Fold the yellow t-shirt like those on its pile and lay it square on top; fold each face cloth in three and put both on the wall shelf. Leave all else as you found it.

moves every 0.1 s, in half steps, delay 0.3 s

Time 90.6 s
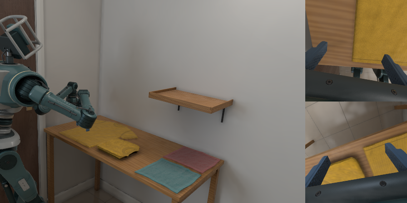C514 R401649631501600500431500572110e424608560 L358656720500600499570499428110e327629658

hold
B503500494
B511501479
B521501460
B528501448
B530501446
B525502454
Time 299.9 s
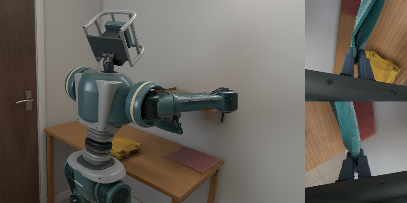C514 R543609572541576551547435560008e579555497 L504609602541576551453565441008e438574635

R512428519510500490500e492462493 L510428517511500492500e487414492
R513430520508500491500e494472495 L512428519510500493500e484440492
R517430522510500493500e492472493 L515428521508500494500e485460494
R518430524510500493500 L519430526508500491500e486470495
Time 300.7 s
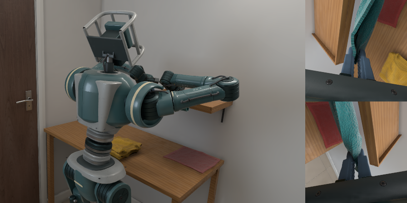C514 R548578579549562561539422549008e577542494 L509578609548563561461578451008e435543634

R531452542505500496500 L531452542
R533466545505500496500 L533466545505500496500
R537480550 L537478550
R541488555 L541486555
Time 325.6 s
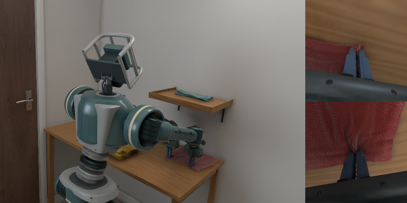C514 R576688606500600501579501438004e559610536 L543688629501600500422501563004e473611609

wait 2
R505502496 L498504501501498504500
R504496495497500500500 L502498499
R501494492 L496496495501498504500
R496494491497498500500 L490494490500496503500
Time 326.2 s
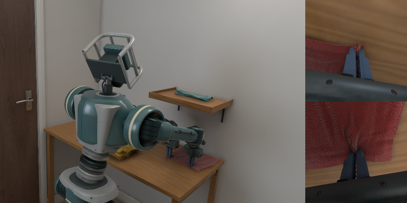C514 R576688606500600501579501438004e559610535 L543688629501600500422501562004e474611608

R490494487499496498500 L482496486501494502500
R486496485499494498500 L477498482501494502500
R483498480500492500500 L472498476500494500500
R478498477500490500500 L467496469500490500500
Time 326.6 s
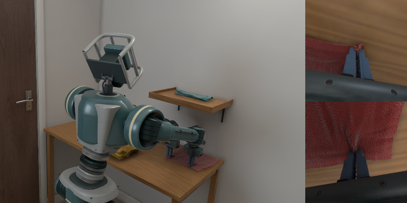C514 R575687605500600500579500439004e560609534 L542687627499600500421499561004e473610609

R473496473500490500500 L461496464500488500500
R470496470499488498500 L456498458500488503500
R469496468499488498500 L455498456500486503500e464492529
R468496467498486501500 L455498453501486502500
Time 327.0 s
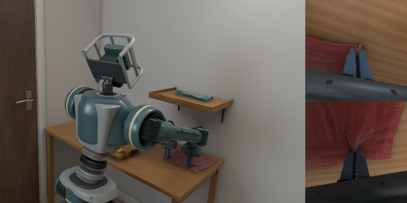C514 R571686601500600500582500443004e564609530 L537686622499600500418499557004e465610617

R469496465498486501500 L458498454500486500500
R471498467500486500500 L458498454498486501500
R471498467500486500500 L460498453500486503500
R471498467499486498500 L461500451501486502500
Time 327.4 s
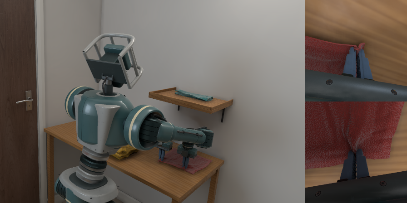C514 R564686595500600500587500450004e568608523 L529685613499600501413499549004e457609624

R472498466499488498500 L463500450500486500500
R472500466500488500500 L463500450498486501500
R474500465500486500500 L465500449501486502500e492500503
R474500465500486500500 L466502448501488502500
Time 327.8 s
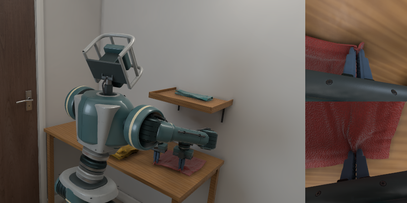C514 R557685589500600499591500459004e571607518 L520685603499600501409499541004e452609627

R474500465499486498500 L467502449500488500500
R473502463499486498500 L466502448498486501500
R475502463500486500500 L469502448500486500500
R475502463500488500500 L472504449500488500500
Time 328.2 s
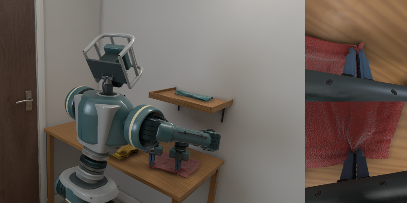C514 R551685581500600500595500469004e573606512 L512685591499600501405499531004e449611628

R475504463500492500500 L473504453501492502500
R475504463 L473502457500496503500
R479502465498498501500 L477502465
R481502472 L480504470
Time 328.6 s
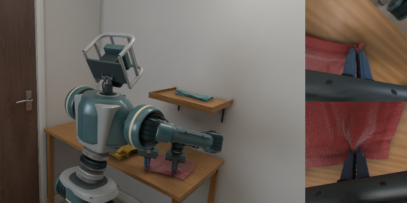C514 R546686574500600500597500476004e575606509 L506686582499600501403499523004e449613627

R485502476 L485504476
R487502480 L486502481
R491502484 L489500486
R494502489 L493500490
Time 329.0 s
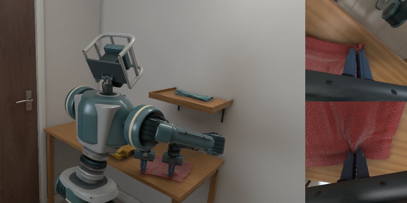C514 R541686567500600499598500478004e576607505 L501686574499600500402498521004e450615626

R498500494 L496502495
R499500498
hold
hold
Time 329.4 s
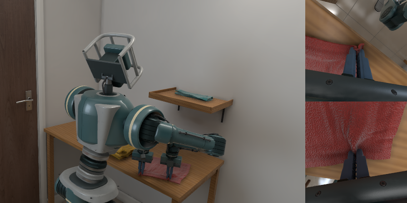C514 R538687564500600499598500478004e576607503 L499686571498600500402498521004e450616625

hold
L500498500500498500512
L500498500500498500525
L500496500
L500494500500500500516
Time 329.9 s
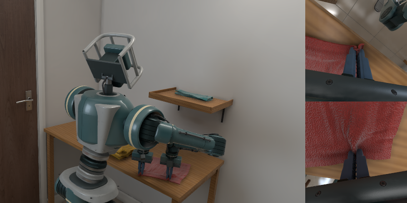C514 R538687564500600499598500478004e576607503 L499687571498600500402498521007e450616625

L500492500500500497500
L500488500500500497507
L500478503500500497500
L501466504499500498511
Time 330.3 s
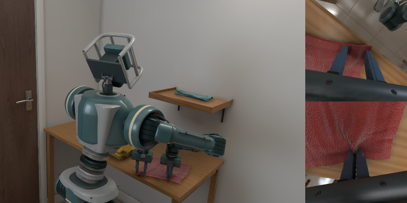C514 R538687564500600499598500478004e576607503 L499686571498600500402498521037e450616625

L500454510e498466514
Re501492504 L499446516e496462515
L503452525
L506464535
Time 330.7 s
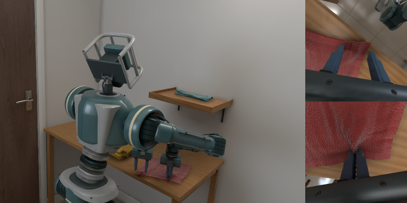C514 R538687564500600499598500478004e576607503 L499680571500600500402500521055e449612628

L513478550500502500500
L519482566
L525486574
L532490576
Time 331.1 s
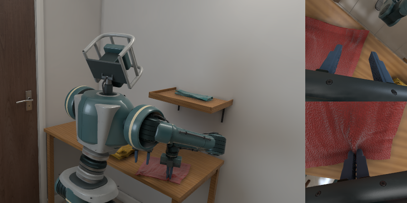C514 R538686564500600499598500478004e576606504 L500671577500600500402500521055e446606631

L536494573500502500500
L540496565
L546502555
L552506546
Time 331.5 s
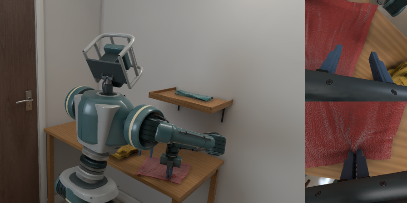C514 R538686564500600499598500478004e576606504 L506668593500600500402500522055e442603633

L559510539503502500500
L564514532
L569516529500502500500
L572516526
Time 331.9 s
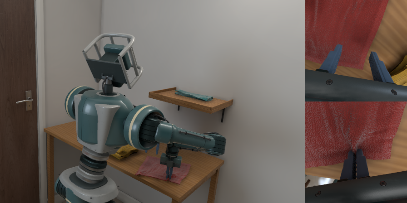C514 R538687564500600499598500478004e576606504 L516669604500600500403500523055e448603631

L569516523
L567518520e559502459
L564518515
L557514510
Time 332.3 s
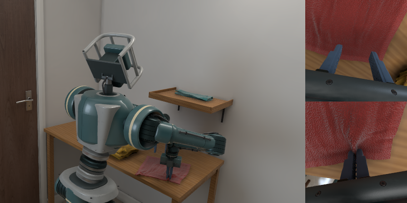C514 R538687564500600499598500478004e576606504 L529672609500600500403500524055e456604626

L548512504
L540510503
L531508502
L521506502
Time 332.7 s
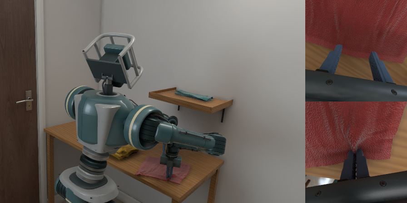C514 R538687564500600499598500478004e576606504 L542675612499600500403500524055e468605616

L511504502
L503502500
hold
hold
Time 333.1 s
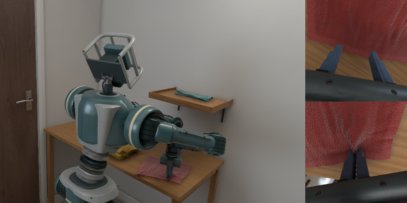C514 R538687564500600499598500478004e576606504 L549677612500600500403500524055e475606608

L504506499502502499500
L508512497502504499500
L511520494500504500500
L512524496500504500500
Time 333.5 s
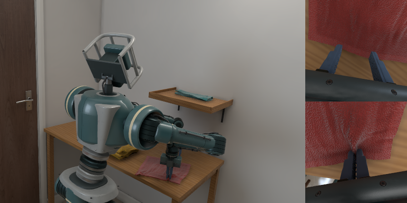C514 R538687564500600499598500478004e576606504 L549677612500600500403500524055e475606608

L515524494500506500500
L515524494500506500500
L514520495500504500500
L509516498
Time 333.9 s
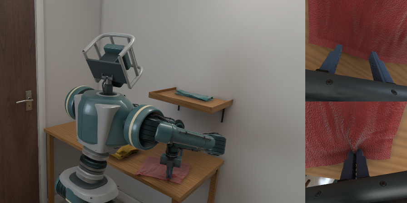C514 R538687564500600499598500478004e576606504 L551681612500600500404500527055e478608604

L504508499500502500500
hold
hold
hold
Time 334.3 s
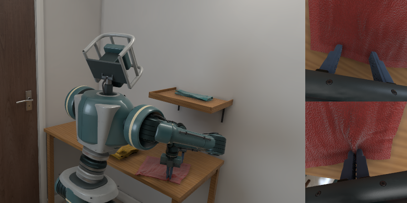C514 R538687564500600499598500478004e576606504 L553685611500600500404500530055e483610594

L500502500
L500504500
L500506500
L500508500
L502508499
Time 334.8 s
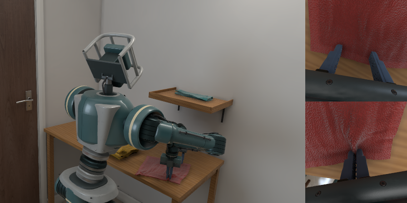C514 R538687564500600499598500478004e576606504 L554686611500600500405500530055e483610593

L500506500
L502506499
L500508500
L500508500
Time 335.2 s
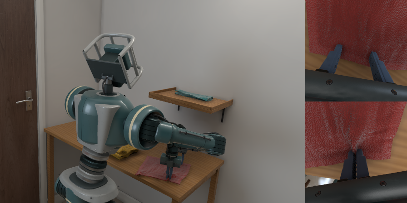C514 R538687564500600499598500478004e576606504 L554687611500600500405500530055e484611590

L500508500500500500500
L500508500500500500495
hold
hold
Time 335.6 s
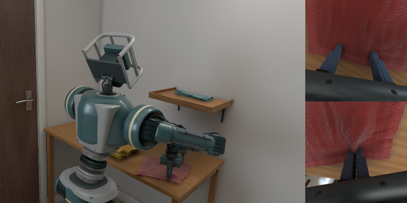C514 R538686564500600499598500478004e576606504 L554688611500600500405500530055e485611587

L497506500
L497506500500500500495
hold
hold
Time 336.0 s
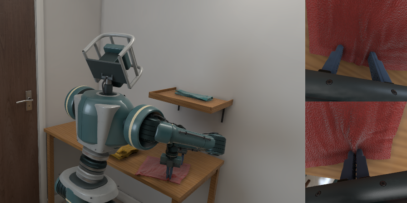C514 R538686564500600499598500478004e576606504 L554688611501600501405501530050e486611587

hold
L497506500500500500495
hold
hold
hold
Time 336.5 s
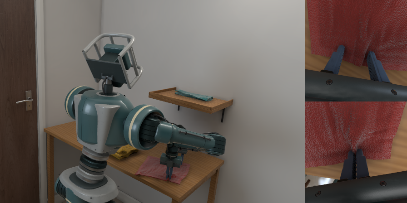C514 R538686564500600499598500478004e576606504 L554688610501600501405500530045e486611587

L497506500500500500495
hold
hold
L497508500
L497508500500500500495
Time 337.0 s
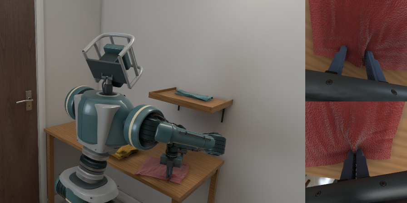C514 R538686564500600499598500478004e576606504 L554688610501600500405500530036e486611587

L497506500
hold
hold
L496508501500500500495
hold
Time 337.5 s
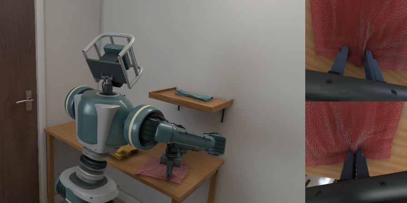C514 R538686564500600499598500478004e576606504 L554688610501600501405501530031e486611587

L497506500
hold
L497506500498500501495
hold
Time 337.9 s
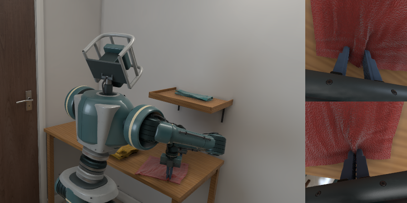C514 R538686564500600499598500478004e576606504 L554688610501600501405501531027e484611590

L497508500
hold
L497506500501500502495
hold
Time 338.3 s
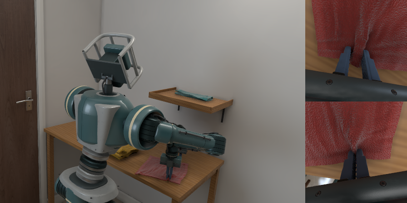C514 R538686564500600499598500478004e576606504 L554688611501600500405501531022e485611589

L497508500
hold
L497506500500498500494
hold
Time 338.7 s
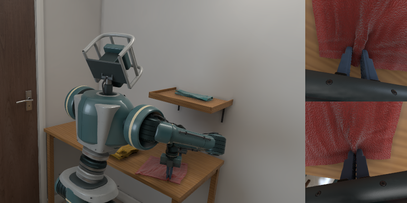C514 R538686564500600499598500478004e576606504 L554688611500600501405500531018e485611588

L498508501
hold
L497508500498500501493
L497506500498500501493
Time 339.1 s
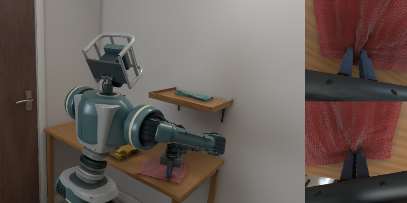C514 R538686564500600499598500478004e576606504 L554688610501600501405500530013e485611589

L497508500500500500495
L497508500500500500495
hold
L498506501
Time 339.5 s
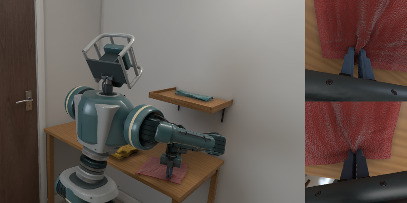C514 R538686564500600499598500478004e576606504 L554688611501600500405500530009e485611588

hold
hold
L497508500
hold
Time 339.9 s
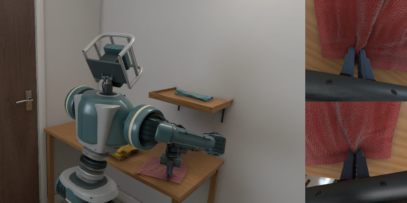C514 R538686564500600499598500478004e576606504 L554688611501600500405501530008e485611589

hold
R502496499500506497500 L496500501498498501500
R503492498500512497500 L490490503498496501500
R500482497500508497500 L487480502499496498500
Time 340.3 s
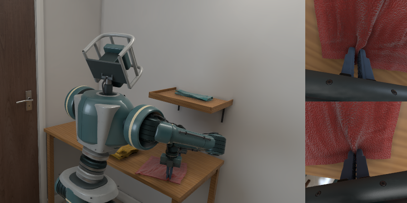C514 R538686564500600499598500478004e576606504 L554688611501600501405501530008e485611589

R498474497499502496500 L486472501498496494500
R493466498498496491500 L486466498497496492500
R493464498498494491500 L483464500497494492500
R493464498497490490500 L478462501497492492500
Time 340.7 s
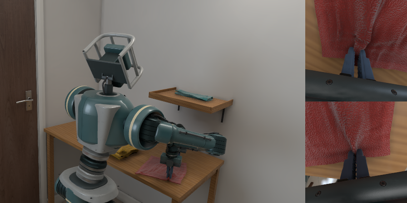C514 R538684563502600499596498473004e577605503 L552685611502600500404502528008e478610603

R495464496496486488500 L474462502497488490500
R496468495496482488500 L468468501498482487500
R501470494498478487500 L461470501498478487500
R504474495498474487500 L458472501498474487500
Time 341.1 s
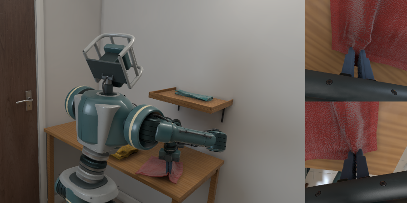C514 R537677563507600499597492476004e577602505 L549678611507600498403507524008e471609612

R508474497499472486500 L458472501499472488500
R507474500499472486500 L460474500499474488500
R507472502499472486500 L463472497500474487500
R508470504500474487500 L467470499500476487500
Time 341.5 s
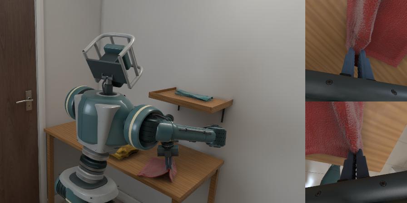C514 R537671562517599499598483491004e577598508 L541671611517599499402517509008e458607624

R508468504502476486500 L467468499502476486500
R509468506504476485500 L468468501502476486500
R508468507504476485500 L469468498502476486500
R507468510502476486500e499470508 L470468500503478488500
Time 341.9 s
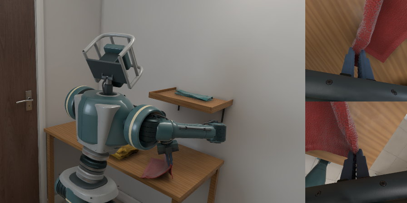C514 R539664563528596504595472512004e577593509 L533664612527596504405527488008e444606632

R507468510504476485500 L469468498505478486500
R508468511505476486500 L472468499505476486500
R510468510506478488500 L473468497505476486500
R511468514506476488500 L473468497506476488500
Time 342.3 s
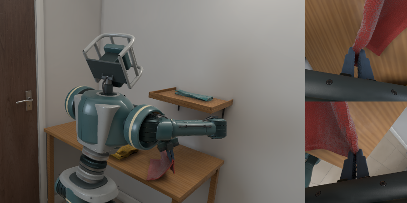C514 R540658564535593510589463526004e577589510 L527658611535593510410536475008e438605634

R512466516506476488500 L475468496507476490500
R513464520506474488500 L476466498507474490500
R515464524507472490500 L477462499507474490500
R517464527509472488500 L478462501507474490500
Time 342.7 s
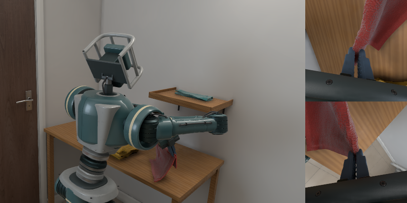C514 R542651566541589520580454539004e577584509 L521651611542589520420546461008e432604636

R517466530509474488500 L482466503507474490500
R518472531509476488500 L488472504508476491500
R519478533508478491500 L494478505508480491500
R519486533508482491500e504490485 L500486510508482491500
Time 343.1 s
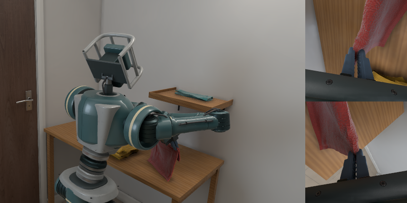C514 R546642572544583534565444552004e578578505 L515643611543583534434555449005e431602637

R521494535511486492500e501496492 L505494516510486493500
R524498539511488492500 L512498526511488492500
R531498545511488492500 L518500531511490492500
R532498546508490491500 L522500533508490491500
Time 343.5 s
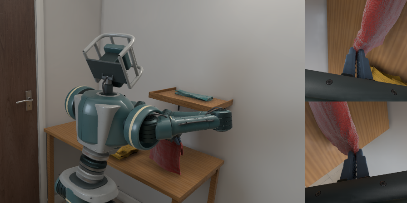C514 R549638578543579544555438557004e578577502 L514639612543579544445562444005e433602636

R531500542507494492500 L523500535507494492500
R526500538508496494500 L521500532506496495500
R521498532506496495500 L520500527506498495500
R517498522505498496500 L517500520505498496500
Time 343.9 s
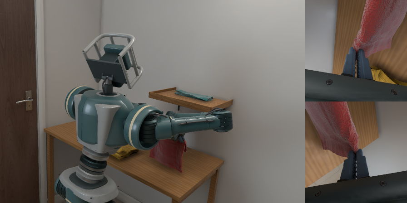C514 R555638587544573553546431556004e578578501 L518639618544573553453569444005e434602636

R514500515503500498500 L511500514503498498500
R507500510 L506500508
hold
hold
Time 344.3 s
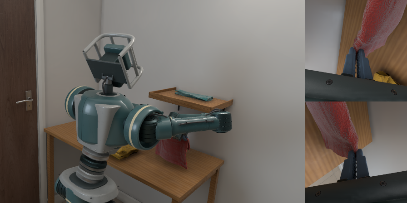C514 R560638593545569557542427554004e578579503 L522639624545569557457572446005e435603635

hold
hold
hold
hold
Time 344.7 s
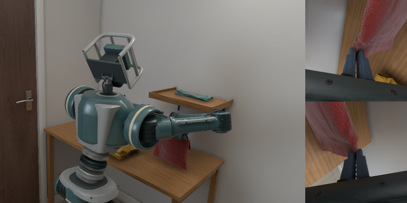C514 R561638594545568557542427554004e578580503 L523639625545569557457573446005e435603635

hold
hold
hold
hold
